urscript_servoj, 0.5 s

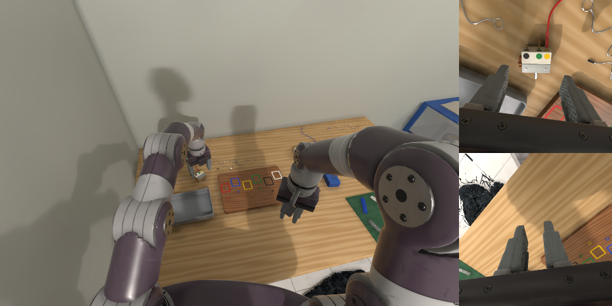R joints -7 1 13 123 3 48 23, 322 -149 228, -9 3 -100, 32 95 0, 25. L joints -2 63 2 60 0 55 -144, 600 171 72, -1 0 -100, 57 -82 0, 71. Torso joints 718. Base. Camera 24 5 776, 70 4 -71, 6 -100 0
servoj([-0.1167, 0.0123, 0.2269, 2.1546, 0.0568, 0.8350, 0.4005]) # right
rq_move(188) # right
servoj([-0.0313, 1.1041, 0.0410, 1.0510, 0.0058, 0.9520, -2.5100]) # left
rq_move(62) # left
set_torso([0.718])
set_base([0.000, 0.000, 0.0000])

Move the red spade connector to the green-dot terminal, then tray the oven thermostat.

servoj([-0.0361, 1.1653, 0.0778, 1.0418, 0.0068, 0.8628, -2.3476]) # left
set_base([0.000, 0.000, -0.0005])
